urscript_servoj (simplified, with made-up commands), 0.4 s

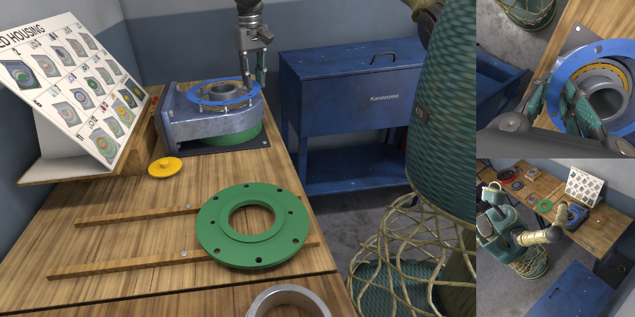R joints 154 44 27 130 -61 -61 120, 550 -251 992, 0 -1 -100, 92 39 0, 25. Torso joints 564. Base. Camera 481 559 1266, 14 -82 -55, -99 -11 -9
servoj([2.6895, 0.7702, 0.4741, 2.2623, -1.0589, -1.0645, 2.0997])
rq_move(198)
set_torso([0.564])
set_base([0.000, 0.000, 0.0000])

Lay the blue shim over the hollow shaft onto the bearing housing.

servoj([2.6710, 0.7640, 0.4546, 2.2729, -1.0889, -1.0240, 2.1153])
rq_move(254)
set_base([0.000, 0.000, -0.0001])
